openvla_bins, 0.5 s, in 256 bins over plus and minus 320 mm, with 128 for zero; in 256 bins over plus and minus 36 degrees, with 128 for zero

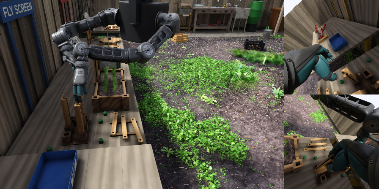R -370 -119 1167, -2 89 46, 77 31 -55, 22, tips 14 25 125, 25 62 126, 6 63 125, -10 43 55. L -301 11 976, -2 88 47, -14 -46 87, 50, tips 15 -14 124, 23 -79 126, 7 -79 125, -10 -40 66. Base. Camera 1481, 2 -88 -47

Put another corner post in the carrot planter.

138 118 139 129 64 96 21 128 128 128 128 128 128 128 128 128 128 128 128 120 129 135 129 127 129 134 128 128 128 128 128 128 128 128 128 128 128 128 128 128 128
